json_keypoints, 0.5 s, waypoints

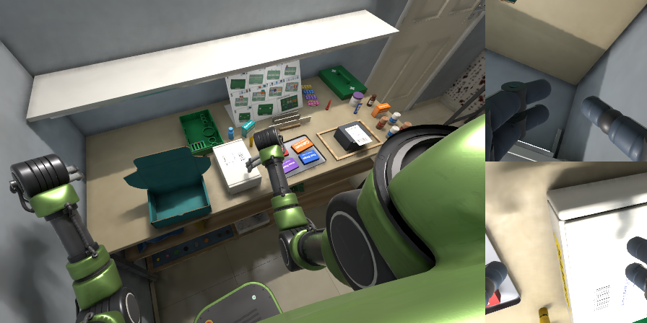R 537 -353 904, 24 21 -95, 11 96 25, 96, tips 0 -57 145, 12 56 147, -12 56 147. L 641 268 1123, 64 -10 -76, -12 97 -22, 25, tips 0 21 145, 12 -20 147, -12 -21 147. Base. Head -28 55. Camera 98 -34 1710, 50 -27 -82, -46 -89 0
{"right": {"points": [507.9, -378.5, 1017.6, 530.2, -408.6, 889.7, 543.4, -297.1, 918.3], "thumb": [0.0, -57.2, 145.4], "index": [11.5, 55.8, 146.6], "middle": [-11.5, 55.7, 146.7]}, "left": {"points": [564.0, 279.0, 1214.5, 638.1, 289.3, 1118.1, 643.6, 245.9, 1128.1], "thumb": [0.0, 21.3, 145.5], "index": [11.5, -20.5, 147.0], "middle": [-11.5, -20.9, 147.2]}, "base": [0.0, 0.0, 0.000], "head": [-0.483, 0.962]}

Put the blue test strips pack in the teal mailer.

{"right": {"points": [486.6, -542.8, 1010.3, 503.2, -595.8, 889.1, 515.9, -480.3, 896.2], "thumb": [0.0, -57.4, 145.4], "index": [11.5, 56.2, 146.6], "middle": [-11.5, 56.1, 146.7]}, "left": {"points": [564.1, 278.8, 1214.5, 638.2, 289.1, 1118.1, 643.6, 245.6, 1128.1], "thumb": [0.0, 20.6, 145.7], "index": [11.5, -21.2, 147.8], "middle": [-11.5, -20.6, 147.1]}, "base": [0.0, 0.1, 0.000]}
